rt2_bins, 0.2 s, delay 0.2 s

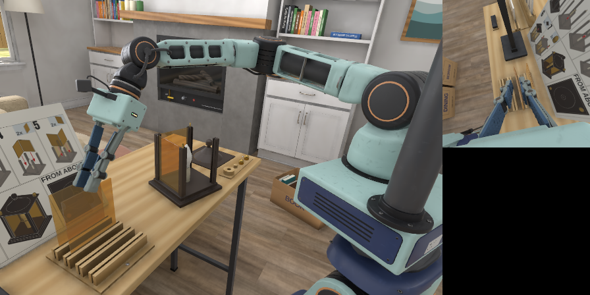R 314 527 979, -27 49 -83, 87 50 1, 20. Base. Camera -228 571 1277, 77 -51 -39, -52 -85 8

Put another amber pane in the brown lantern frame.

0 128 128 116 128 128 128 218 128 128 128
